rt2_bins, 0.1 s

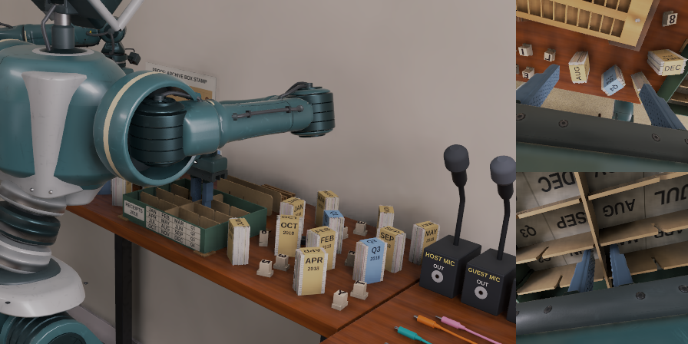R 369 0 841, 0 0 -100, 0 100 0, 22. L 379 339 983, -1 0 -100, 0 -100 0, 110. Base. Camera -620 -1021 1377, 72 63 -30, 67 -74 5

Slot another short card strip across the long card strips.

0 128 128 130 128 128 128 204 128 128 128 128 128 128 0 128 128 128
